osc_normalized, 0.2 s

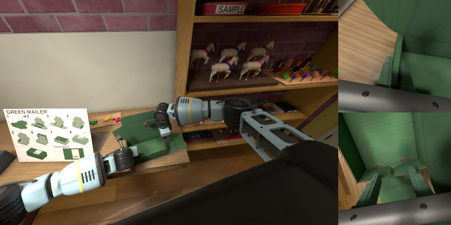R 510 -114 71, 2 1 -100, 100 1 2, 53. L 523 99 33, 69 6 -72, 0 -100 -9, 11. Base. Camera 116 -24 631, 71 -23 -66, -30 -95 0

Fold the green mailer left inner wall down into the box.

[0.000, 0.000, 0.000, 0.000, 0.000, 0.000, 0.05, 0.005, 0.017, -0.050, 0.045, 0.001, -0.004, 1.00, 0.000, 0.000, 0.000]
